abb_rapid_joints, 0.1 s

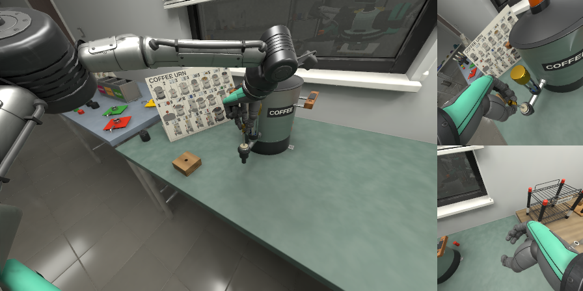R joints 75 82 -17 124 -103 93 -80, 500 -320 1090, 44 47 -77, 64 -76 -11, 34, tips 15 22 124, 24 71 125, 6 72 125, -10 40 66, -21 39 60. L joints 133 26 -108 95 78 -97 110, 589 109 932, 0 2 -100, -70 -72 -1, 6, tips 15 -35 124, 24 -54 125, 7 -57 125, -10 -43 56, -22 -42 51. Torso joints 136. Base. Head 20 24. Camera 208 31 1180, 71 31 -63, 33 -94 -9
T_ROB_R: MoveAbsJ [74.8,82.1,-17.2,124.3,-103.1,92.8,-80.0], vmax, fine, tool0;
T_ROB_R: g_MoveTo 34.2;
T_ROB_R: Set_thumb [15.2,22.4,124.1];
T_ROB_R: Set_index [23.8,71.5,125.0];
T_ROB_R: Set_middle [6.4,71.8,125.1];
T_ROB_R: Set_ring [-9.9,40.1,65.9];
T_ROB_R: Set_little [-21.5,38.7,59.7];
T_ROB_L: MoveAbsJ [132.5,25.9,-107.9,95.3,78.2,-96.6,109.9], vmax, fine, tool0;
T_ROB_L: g_MoveTo 5.7;
T_ROB_L: Set_thumb [14.5,-34.6,124.3];
T_ROB_L: Set_index [23.9,-53.6,125.1];
T_ROB_L: Set_middle [6.7,-57.0,125.3];
T_ROB_L: Set_ring [-10.0,-42.6,55.8];
T_ROB_L: Set_little [-21.9,-41.8,50.8];
Set_torso [135.8];
Set_base [0.0,0.0,0.0];
Set_head [19.9,24.4];

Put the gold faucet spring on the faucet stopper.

T_ROB_R: Set_thumb [15.3,22.2,124.2];
T_ROB_R: Set_index [24.0,71.4,124.8];
T_ROB_R: Set_middle [6.3,72.1,125.1];
T_ROB_R: Set_ring [-9.9,40.2,65.5];
T_ROB_R: Set_little [-21.3,38.6,59.7];
T_ROB_L: MoveAbsJ [131.9,26.2,-108.1,95.5,78.1,-96.3,110.0], vmax, fine, tool0;
T_ROB_L: g_MoveTo 0.0;
T_ROB_L: Set_thumb [14.5,-45.2,121.2];
T_ROB_L: Set_index [22.8,-49.6,123.6];
T_ROB_L: Set_middle [5.5,-50.3,122.6];
T_ROB_L: Set_ring [-10.2,-42.8,55.6];
T_ROB_L: Set_little [-21.4,-41.6,51.0];
Set_base [0.0,0.1,0.0];
